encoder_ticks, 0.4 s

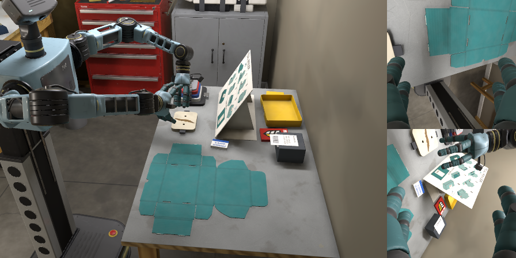R joints 117 29 -124 100 -1 17 106, 510 78 1121, 19 86 -47, 12 46 88, 112, tips 19 -66 131, 19 66 131, -19 66 131, -19 -66 131. L joints 92 69 -101 93 118 -68 111, 495 279 992, 5 -50 -86, 9 -86 50, 112, tips 19 66 131, 19 -66 131, -19 -66 131, -19 66 131. Torso joints 747. Base. Camera 824 -1050 1826, -17 80 -58, 98 20 -1
3380,2373,633,3191,2038,2237,3251,112,19,-66,131,19,66,131,-19,66,131,-19,-66,131,3089,2833,903,3101,3395,1279,3316,112,19,66,131,19,-66,131,-19,-66,131,-19,66,131,747,0,0,2048

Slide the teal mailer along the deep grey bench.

3220,2325,659,3152,2394,1913,2700,112,19,-66,131,19,66,131,-19,66,131,-19,-66,131,3089,2834,903,3101,3396,1279,3316,112,19,66,131,19,-66,131,-19,-66,131,-19,66,131,747,0,0,2048
